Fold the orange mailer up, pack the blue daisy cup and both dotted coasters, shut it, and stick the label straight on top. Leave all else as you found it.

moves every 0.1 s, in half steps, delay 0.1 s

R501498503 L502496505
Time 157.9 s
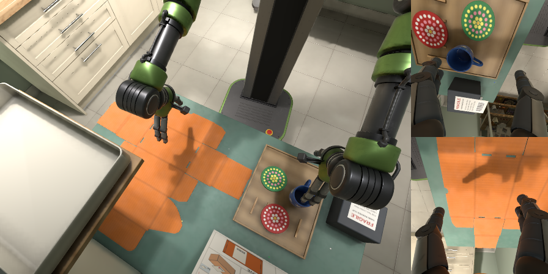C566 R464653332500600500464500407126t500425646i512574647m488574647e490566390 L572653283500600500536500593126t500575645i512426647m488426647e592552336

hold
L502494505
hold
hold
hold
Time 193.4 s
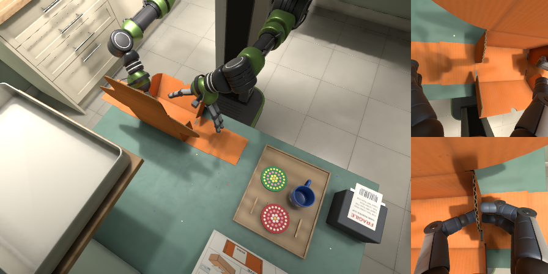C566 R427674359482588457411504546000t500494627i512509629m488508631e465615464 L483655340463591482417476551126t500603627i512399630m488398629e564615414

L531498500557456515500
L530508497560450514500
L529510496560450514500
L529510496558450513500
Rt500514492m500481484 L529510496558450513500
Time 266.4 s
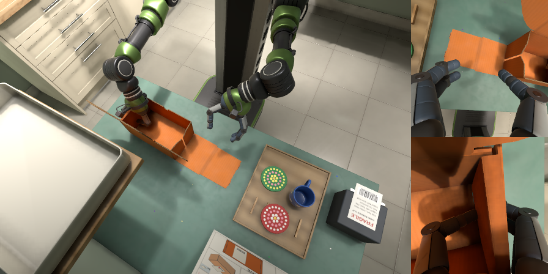C566 R422681346470594487420482557003t500491627i512511630m488512629e456613443 L507654321464581453411486543068t500543643i512458644m488458644e565614423

hold
L503498499492504498500
hold
hold
R497496501505498498500 L521520493494504495500
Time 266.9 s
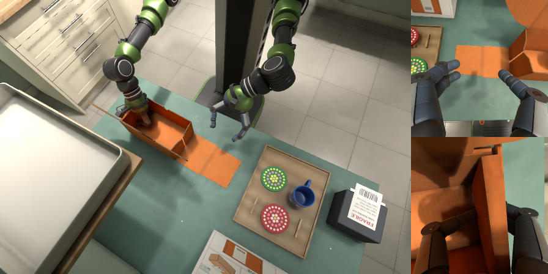C566 R422681346470594487420482557003t500491627i512511630m488512629e456613443 L508653321463572441416500554068t500543643i512458644m488458644e566613428

R493494501512496495500 L544540484488510492500
R489492499515496492500 L562558475483516489500
R487492498518496491500 L566562475483518489500
R487492498519496489500 L568562480482520491500
R486490497519496489500 L564562487481520493500
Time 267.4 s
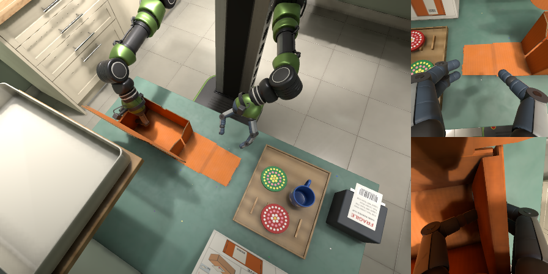C566 R421680346474596493418481554003t500491627i512511630m488512629e454611438 L516661317461568438420509560068t500543643i512458644m488458644e563614427

R487490498518496491500 L549558495485516495500
R489490499516496490500 L529552496
R493492501512496495500 L504548487495504502500
R495496502506498496500i500483488 L489548472496502507500
L480544459497506510500
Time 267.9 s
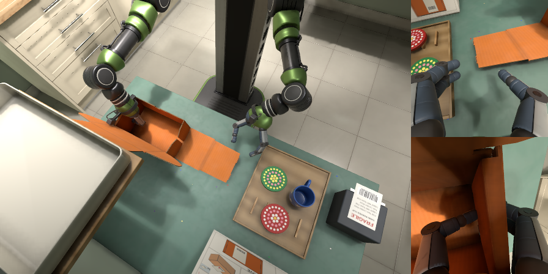C566 R418678346481598504415481549003t500491627i512511630m488512629e449608430 L525674315457563436427517566068t500543643i512458644m488458644e561614422

R501502503496500503500 L478534454504508511500
R505510507482500509500 L483504458510508516500
R507518513469500518500 L489472468517508524500
R508520515466500519500 L489440486524510528500
R505514513472500515500 L482422500527514527500
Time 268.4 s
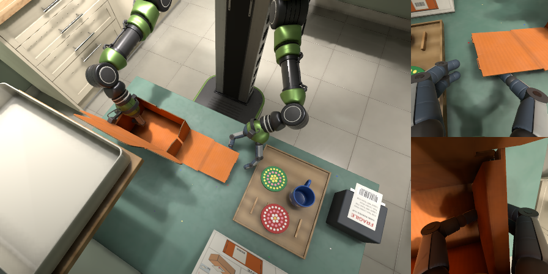C566 R419680346477597498416482551003t500491627i512511629m488511629e452610435 L521679306447561441429507570068t500543643i512458644m488458644e561615408

R503508508 L469416509529518523500
L458418513530520521500
R501506503498498504500 L449424517530520521500
L444430523528516520500
L440436531524508514500t500501500
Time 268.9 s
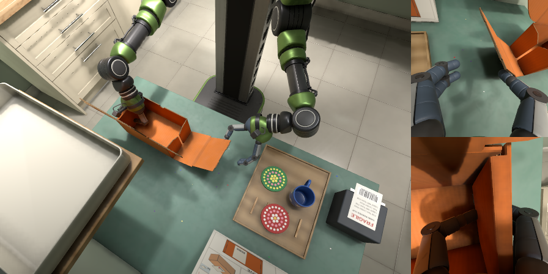C566 R419681347471595486417483553003t500491627i512511629m488511629e455612442 L515664307432561459438482576068t500543643i512458644m488458644e561615400

L436440535522502509500
R498504504500500500500 L431446540521500504500
L427454540520500501500
L422464540519500498500
L420476540518500495500
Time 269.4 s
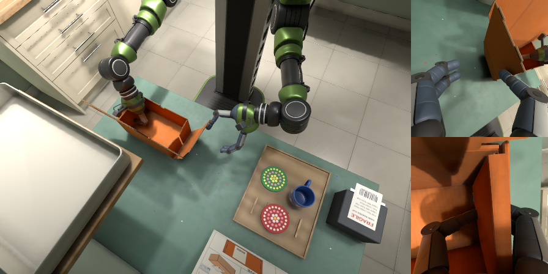C566 R419681347471594485417482553003t500491627i512511629m488511628e455613443 L500650315426562474443463573068t500543643i512458644m488458644e560615402

L417488541517500493500
L414496542516498490500
L412498541514494485500
L413502540513490478500
L420514534511486465500
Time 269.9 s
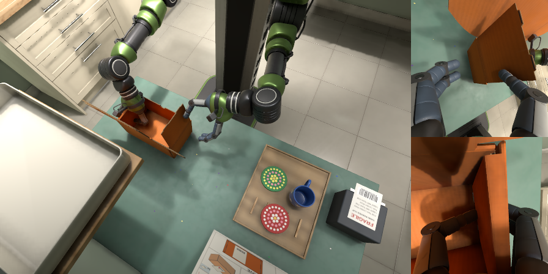C566 R419681347470594485417482553003t500491627i512511629m488511628e455613443 L483647324431570481439458567068t500543643i512458644m488458644e559615404

L429530527512480454500
L442548514513482451500
L453562504518484455500t500501501
L463562497516490468500t500501501
L469556496510494480500
